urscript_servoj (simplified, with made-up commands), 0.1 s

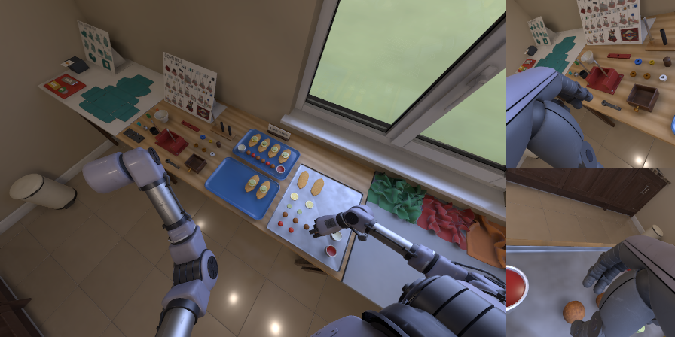R joints -37 47 108 80 -56 -85, 192 -370 55, 0 -1 -100, 20 98 -1, 42, tips 15 18 124, 23 74 125, 5 76 125, -11 40 66, -27 37 59. L joints 37 -18 97 -18 -96 -2, 608 165 390, 0 0 -100, -100 0 0, 96, tips 15 12 123, 26 -105 124, 5 -106 125, -16 -106 122, -40 -102 103. Torso joints 758. Base. Camera 219 -28 913, 44 -20 -88, -42 -91 0
right: servoj([-0.6520, 0.8175, 1.8893, 1.3960, -0.9695, -1.4748])
right: rq_move(144)
right: set_thumb([0.015, 0.018, 0.124])
right: set_index([0.023, 0.074, 0.125])
right: set_middle([0.005, 0.076, 0.125])
right: set_ring([-0.011, 0.040, 0.066])
right: set_little([-0.027, 0.037, 0.059])
left: servoj([0.6420, -0.3156, 1.6874, -0.3175, -1.6777, -0.0364])
left: rq_move(0)
left: set_thumb([0.015, 0.012, 0.123])
left: set_index([0.026, -0.105, 0.124])
left: set_middle([0.005, -0.106, 0.125])
left: set_ring([-0.016, -0.106, 0.122])
left: set_little([-0.040, -0.102, 0.103])
set_torso([0.758])
set_base([0.000, 0.000, 0.0000])

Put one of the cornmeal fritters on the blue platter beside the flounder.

right: servoj([-0.6225, 0.7727, 1.8490, 1.3763, -0.9985, -1.5049])
right: rq_move(166)
right: set_thumb([0.015, 0.022, 0.124])
right: set_index([0.022, 0.070, 0.125])
right: set_middle([0.005, 0.072, 0.125])
right: set_ring([-0.011, 0.040, 0.065])
